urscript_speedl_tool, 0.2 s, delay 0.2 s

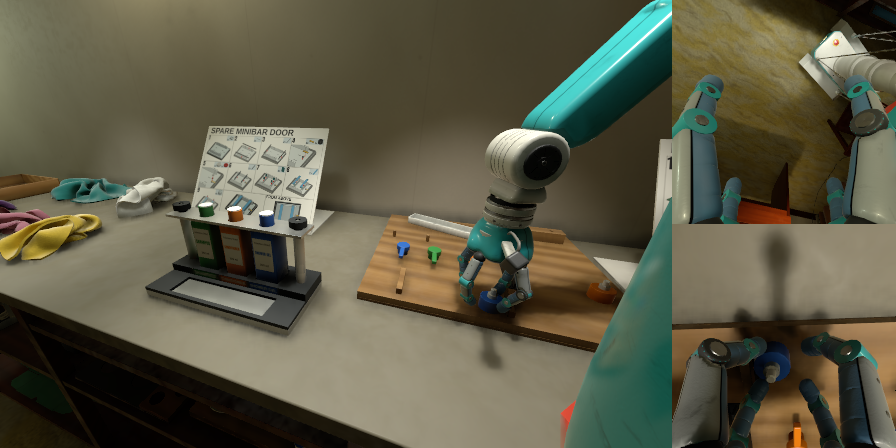R 239 268 346, 0 100 1, -40 -1 92, 46, tips 0 -30 123, 29 0 123, 0 30 123, -30 0 123. L -403 -110 -119, 0 100 0, 70 0 71, 126, tips 0 73 123, 73 0 123, 0 -73 123, -73 0 123. Base. Head -46 23. Camera 1111, 0 39 92, 100 0 0

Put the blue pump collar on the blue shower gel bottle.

speedl(in_tool([0.000, 0.000, 0.000, 0.00, 0.00, 0.00]), a=5) # right
rq_move(162) # right
set_thumb([0.000, 0.000, 0.000]) # right
set_index([0.000, 0.000, 0.000]) # right
set_middle([0.000, 0.000, 0.000]) # right
set_ring([0.000, 0.000, 0.000]) # right
speedl(in_tool([0.000, 0.000, 0.000, 0.00, 0.00, 0.00]), a=5) # left
rq_move(0) # left
set_thumb([0.000, 0.000, 0.000]) # left
set_index([0.000, 0.000, 0.000]) # left
set_middle([0.000, 0.000, 0.000]) # left
set_ring([0.000, 0.000, 0.000]) # left
set_base([0.000, 0.000, 0.00])
set_head([0.00, 0.00])
